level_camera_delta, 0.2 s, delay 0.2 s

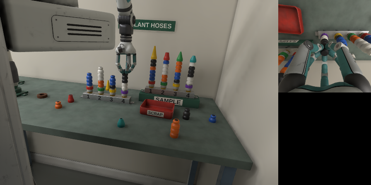R -65 187 877, 0 100 1, -42 -1 91, 19, tips 0 -18 145, 16 -6 147, 11 13 146, -10 14 145, -17 -6 146. Base. Camera 1231, 2 33 94, 100 -6 0

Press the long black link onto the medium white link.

R500498500499500500531t500486500i515496500m508514500r491513500l485496500 B500500500
